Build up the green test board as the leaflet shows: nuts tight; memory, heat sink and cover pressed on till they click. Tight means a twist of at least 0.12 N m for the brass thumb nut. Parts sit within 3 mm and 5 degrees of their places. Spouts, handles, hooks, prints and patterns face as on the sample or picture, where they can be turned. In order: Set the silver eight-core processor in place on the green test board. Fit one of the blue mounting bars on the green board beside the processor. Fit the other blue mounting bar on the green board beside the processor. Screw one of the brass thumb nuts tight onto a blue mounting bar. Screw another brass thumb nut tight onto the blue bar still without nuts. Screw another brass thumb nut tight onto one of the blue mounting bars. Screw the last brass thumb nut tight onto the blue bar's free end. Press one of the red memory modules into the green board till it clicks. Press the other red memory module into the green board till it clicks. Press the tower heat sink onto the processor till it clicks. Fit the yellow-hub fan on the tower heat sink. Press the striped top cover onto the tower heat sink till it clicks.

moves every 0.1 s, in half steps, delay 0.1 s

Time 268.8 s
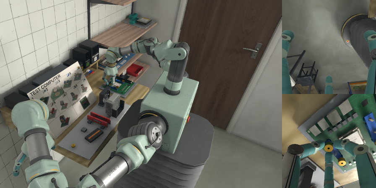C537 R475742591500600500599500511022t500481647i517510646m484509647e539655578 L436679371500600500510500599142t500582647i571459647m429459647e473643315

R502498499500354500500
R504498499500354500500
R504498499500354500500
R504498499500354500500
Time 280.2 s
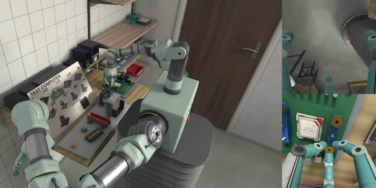C537 R475744591500600500419500441014t500486646i513508646m486508646e540659578 L436679371500600500510500599142t500582647i571459647m429459647e473642315

R502496499500646500500
R502496499500638500500
R502496499500600500500i490494495m511494494
R502496499501558502500
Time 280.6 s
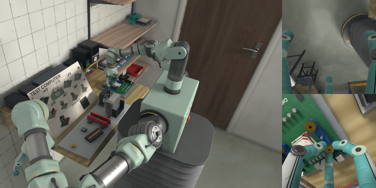C537 R475744591500600500401500513014t500486646i513508646m487508646e541660578 L436679371500600500510500599142t500582647i571459647m429459647e473642315

Rt500507497i492495496m509495495
Rt500505498i493496497m507496497
hold
hold
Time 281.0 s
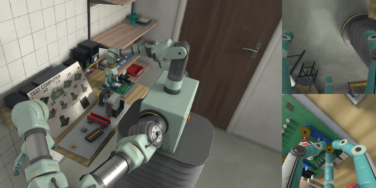C537 R475743591500600500403500523014t500486646i514508647m487508646e541660578 L436679371500600500510500599142t500582647i571459647m429459647e473642315

R502496499500496500500t500503498i496498498m504498498
R502496499500486500500t500501500i499500500m500500499
R502496499500448500500t500499500i501501500m499501500
R502494499500406500500t500497500i502501500m498501500
R502492499500374500500m498501500
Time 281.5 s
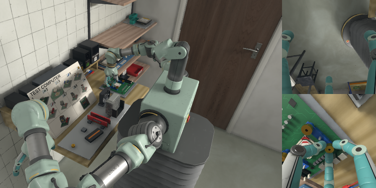C537 R475743591500600500400500500018t500484647i515509647m485509646e541660578 L436679371500600500510500599142t500582647i571459647m429459647e473642315

R502492499500360500500
R502494499500356500500t500498500m499500500
R502496499500354500500
R502498499500354500500e490486497
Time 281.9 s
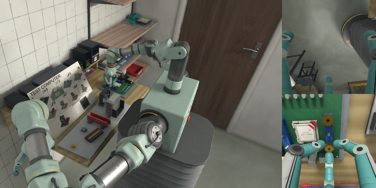C537 R475743591500600500430500429021t500482647i516509647m484509646e541658578 L436679371500600500510500599142t500582647i571459647m429459647e473642315

R504498499500354500500
R502496499500354500500
R502496499500352500500
R502496499500352500500
